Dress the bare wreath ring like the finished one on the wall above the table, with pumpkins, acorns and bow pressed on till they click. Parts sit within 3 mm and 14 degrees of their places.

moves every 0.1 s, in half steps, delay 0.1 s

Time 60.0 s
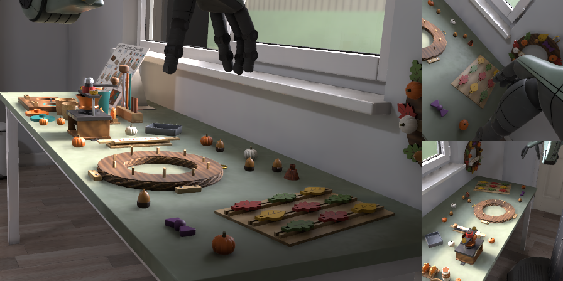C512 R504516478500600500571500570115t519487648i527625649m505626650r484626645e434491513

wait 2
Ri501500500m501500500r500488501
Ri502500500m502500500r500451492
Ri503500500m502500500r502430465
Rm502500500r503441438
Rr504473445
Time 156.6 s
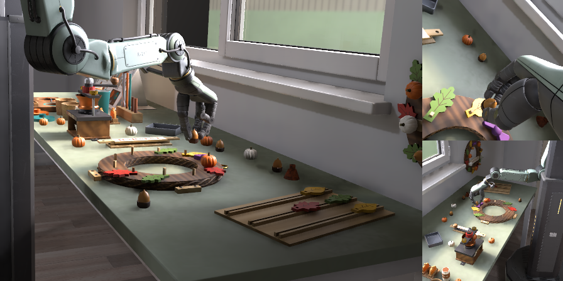C512 R496574626501600500567499574016t520538648i531573650m508573649r486551568e431516528

hold
hold
hold
R494506500
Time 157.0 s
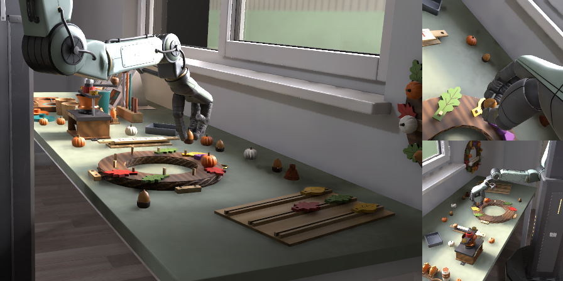C512 R496574626500600500567499574016t520538648i531573650m508573649r486551568e431516528

R488514500
R490516498
R496514498500498502500
R498510500
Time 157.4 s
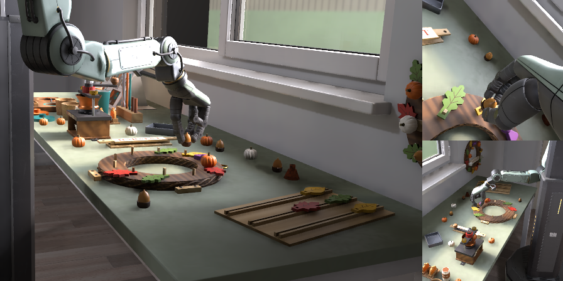C512 R494577626500600500567500574016t520538648i531573650m508573649r486551568e431517528

R500508500500500500500
R500510500
R500510500
hold
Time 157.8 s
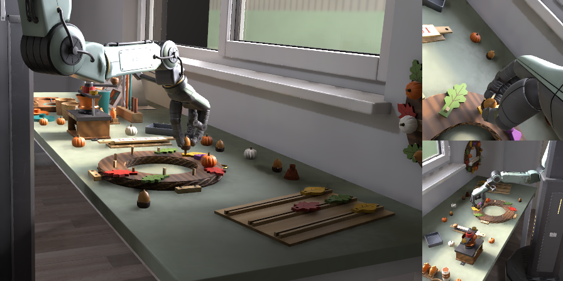C512 R494579626500600500567500574016t520538648i531573650m508573649r486551568e431516528

hold
R500500500
hold
Rt501512496i499494498m500494497
R500506500t503524492i498488496m500488495r500500501
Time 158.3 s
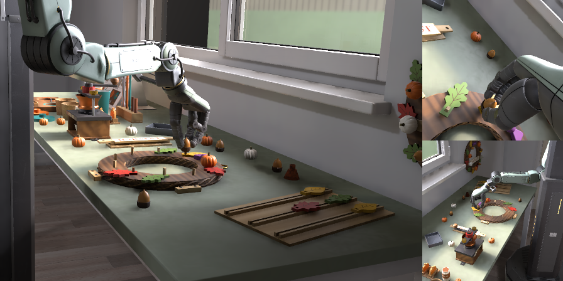C512 R494580626500600500567500574016t520538648i531573650m508573649r486551568e431516528

R500512500t505536485i497481493m499482492
R500514500t504536485m499481491
R500514500i496481492r500500499
R500516498t504532487i496484494m500482491
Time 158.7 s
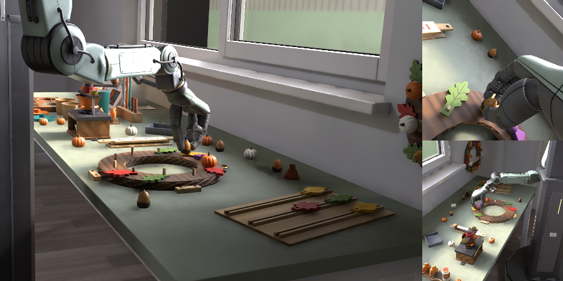C512 R494582626500600501567500574013t519540648i532571649m507573650r486551569e431516528

R500522498t505535484i496482493m499480490
R500528498t505536484
R500532498m499482491
R500532498
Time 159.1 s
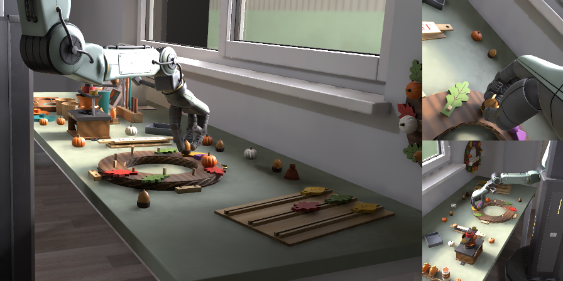C512 R494582626501600502567498574013t518539648i531570649m506572649r486551568e431516528

hold
R500532498496500502500
R500532496
hold
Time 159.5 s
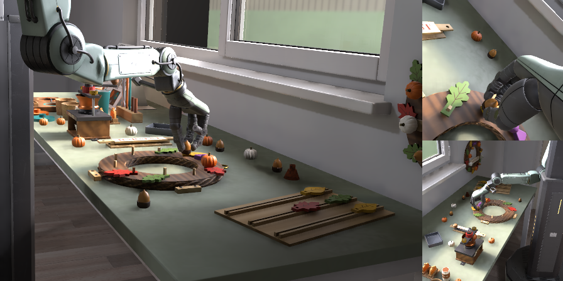C512 R494582626501600501567498574013t518539648i531570649m506573649r486551568e431516528

R500524496t505530489i497487495m501486494r500501499
R500514496t504523493i498490497m501489496
R500506496t503516496i499494498m501492497r500501499
R498498496t502510498i499496499m501495498
R498494496t501507498i499497499m501496498
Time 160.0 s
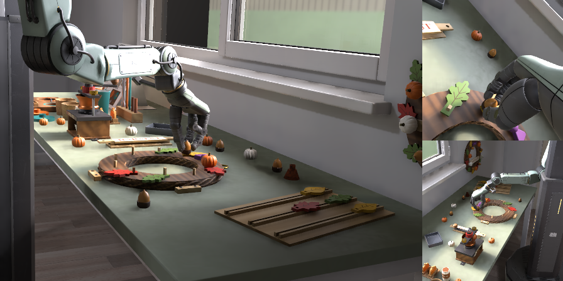C512 R494582626500600500567500574014t519539648i531571650m507573650r486552567e431517528

R500492498t501505498i499497499m501496498
R500490498t500503499i499497499m501496499r500499502
R500492500t500502500i499498499m501496499r500498503
Rt500502500m500497499r500498504
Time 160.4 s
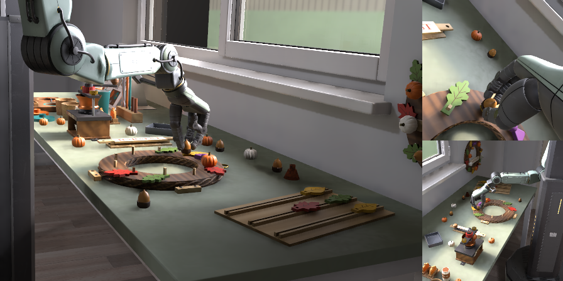C512 R494581626500600500567500574016t519538648i532573650m508575650r486552568e431516528

Rt500501500r500499504
Ri499499500m500499499r500499504
R500502498t500501500r500500501
R500506498t500499500i501500500m500500501r500501497
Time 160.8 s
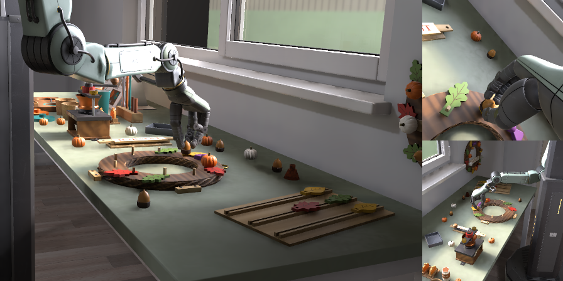C512 R494580626500600500567500574016t519538649i531573650m508574650r486550573e431516528

Ri501501500m500501501r500501497
R498506498t500499500
Rt500499500i500501500m500501500
Rt500498500i499502500m500502500
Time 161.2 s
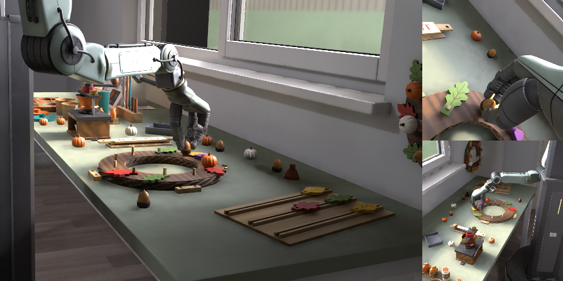C512 R494581626500600500567500574019t519537649i532574650m508575651r486551570e431516528

R500500500t500497500i499503499m500504499
Rt500498500
Rt500501500i500499500m500500499
R500482500t500498500i500503501m500502500r500498504
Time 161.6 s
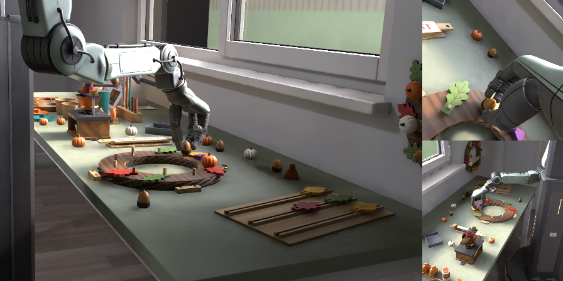C512 R494581626500600500567500574025t519534649i531577649m508579650r486551570e431516528

R500454498t501494500i500506501m500505500r500499506
R491444470500512500500t501490500i500510500m500509500r500499507
R482454426500530500500t500489500i500511500m500510500r500499506
R473472395500540500500t500489500i500511500m500511500
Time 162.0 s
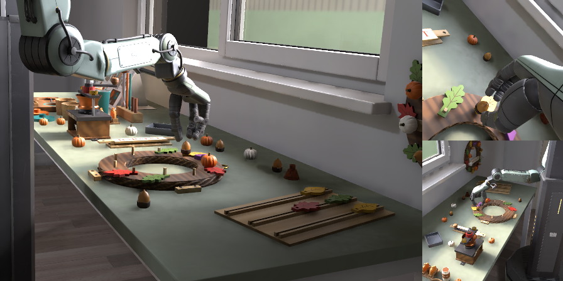C512 R493572621500600500572500570038t520528649i531584650m508585650r486549576e427518522

R471488381500546500500t500490500i500510500m500509500
R471498377498548500500m500506500r500500501
R471502377498548500500
R471504377498548500500
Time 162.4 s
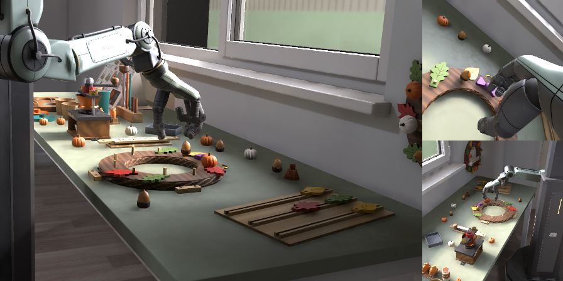C512 R487569595500600501591499541060t519517649i531596650m508596650r487548579e414518502

R469504377498548500500
R469502377498548500500
R471502377498548502500
R471502377498548502500
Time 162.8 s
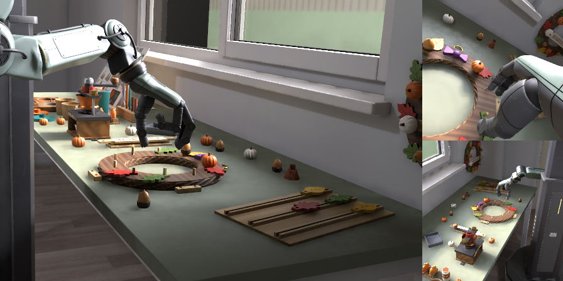C512 R480569567500600501600500505061t519516649i531596650m508596650r486548580e404514485

R471502377498548500500
R471506377498548500500
R471514379498548500500
R478530405496538500500
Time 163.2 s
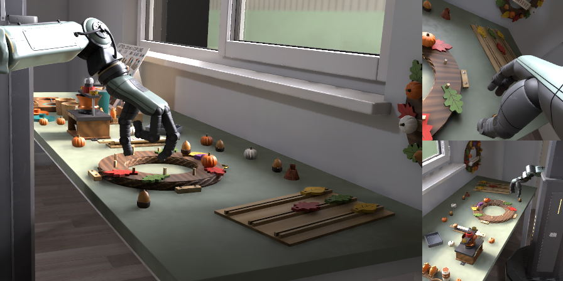C512 R474570540500600501595501469061t519516649i531596650m508596650r486548580e393507473

R487548442496524500500
R493542474498512500500
R498520490
R500504498
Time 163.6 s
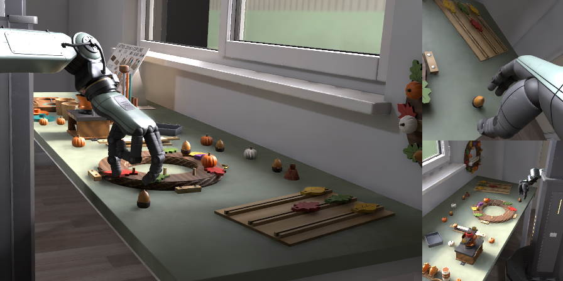C512 R471578529500600500589500454061t519516649i531596650m508596650r486548580e390506472

hold
Rt500503500
R510504500t500506500i500496500m500496500
R526514501t500509500i500493500m500493500
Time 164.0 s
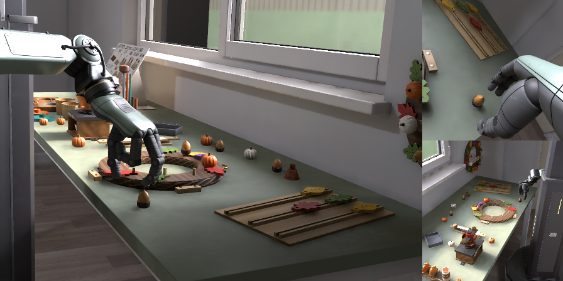C512 R471578529500600500589500455060t519517649i531596650m508596650r486548580e389506473

R530522501t500510500i500490500m500490500
R522526501t500511500i500489500m500489500
R512526502t500510500i500489500m500489500
R504524500t500510500i500489500m500489500
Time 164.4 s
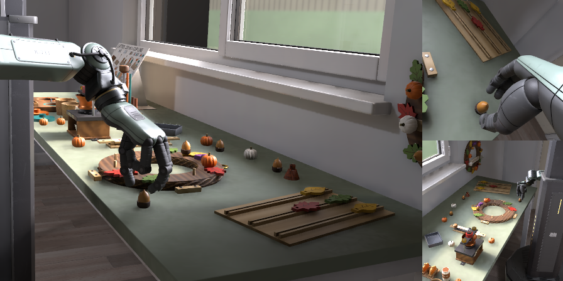C512 R476583529500600500589500454035t520530649i531584650m508584650r486548580e389508479

R500522500t500510500i500489500m500489500
R500522500t500504500i500498500m500496500
R500514500t500504499i499497499m500497499r500500499
Rt501508497i499496498m500496498r500500496
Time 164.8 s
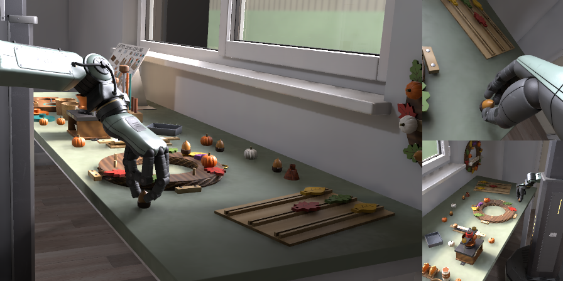C512 R477588530500600500589500454018t520537649i531575650m508574650r486548580e390509480

Rt501510497i499494499m500494498
R500502500r500500496
R500502500t500508498m500495498r500500497
Rt500507498i500497499m500496498r500500497
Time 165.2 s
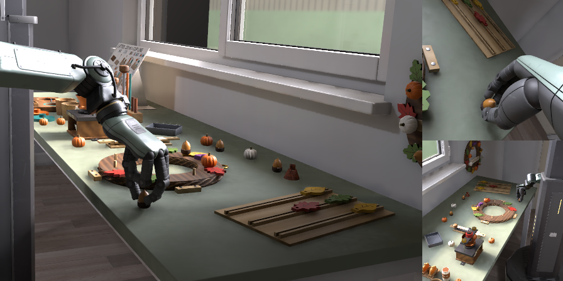C512 R477588529500600500589500454016t520538648i531573650m508574650r487548575e390509480

Rt500508498i500496499r500501497
Rt501509497m499495498r500501497
Rt501510497r500501497
Rr500501497
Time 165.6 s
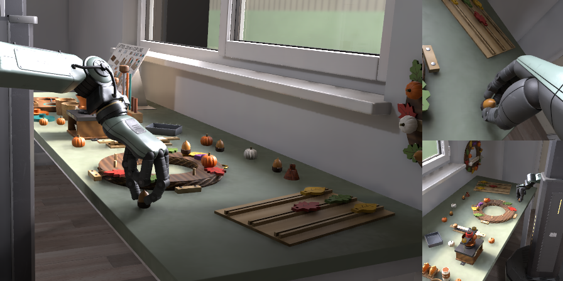C512 R477588529500600500589500454016t520538648i531573650m508574650r486549571e390509480

Ri499496498r500501497
R500486500r500501498
R500460502500498500500
R497440520500486500500t500506499i499497499m500497499r500501499
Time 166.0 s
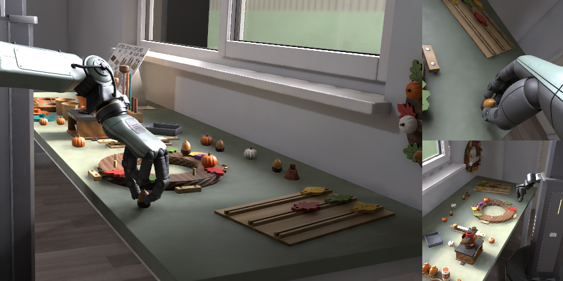C512 R477586530500600500589500455016t520539648i531573650m508574650r486551568e389508479

R489430546500468500500r500501500
R484446570500452500500t500507499m500496499
R480474585500442500500t501508498i499496499
R480492591500436500500t501509497i499495499m500495498
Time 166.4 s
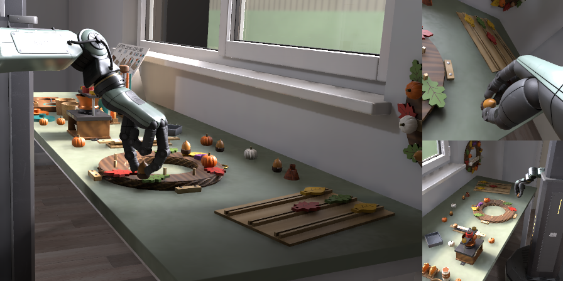C512 R474573541501600500598499481016t519538649i531573650m508574650r486552568e394507473

R480498593500436502500
R478500593502436502500
R478502593502436502500
R482504578502446502500
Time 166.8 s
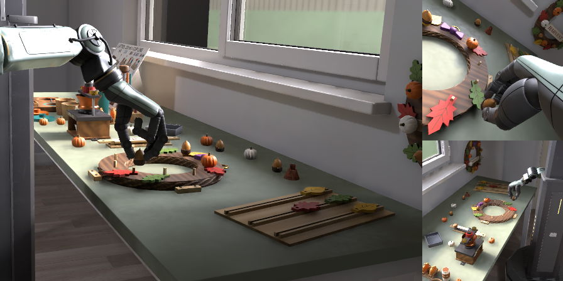C512 R469573561500600499595500530016t520538648i531573650m508574650r486552568e399510475

R488506560502458500500
R493506536502474500500
R496502514
R498500502502498502500t500508499i499496499m500496499
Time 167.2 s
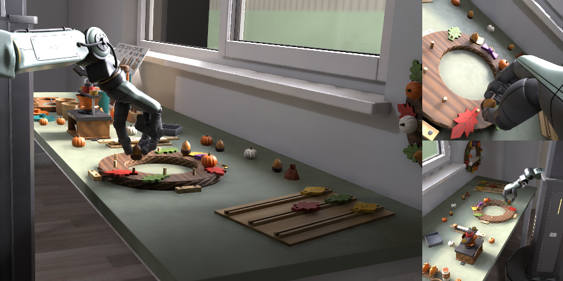C512 R467573573501600499584500554016t520538648i531573650m508574650r486552568e401511478

Rt500506499i499497499m500497499
hold
hold
R498506498
